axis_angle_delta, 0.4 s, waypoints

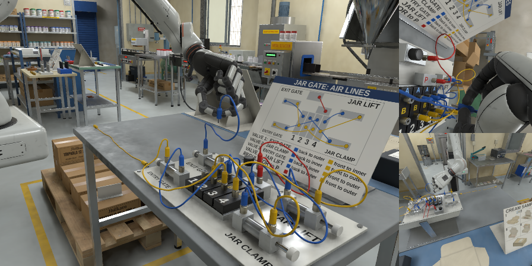R 554 -288 197, -56 -49 -67, 66 -75 -1, 0, tips 25 52 154, 26 78 157, 9 64 89, -14 61 79, -31 60 72. Base. Camera -2 -849 390, 63 72 -29, 76 -65 2

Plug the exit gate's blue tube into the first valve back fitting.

position: -1.2 -2.2 -7.6; rotation: -0.73 0.68 0.10 6.4; gripper: 0.0; thumb: 0.3 2.3 -1.2; index: 0.5 -2.1 -1.3; middle: 0.0 0.0 0.0; ring: 0.0 0.0 0.0; little: 0.1 0.0 0.0
base: 0.0 0.0 0.0
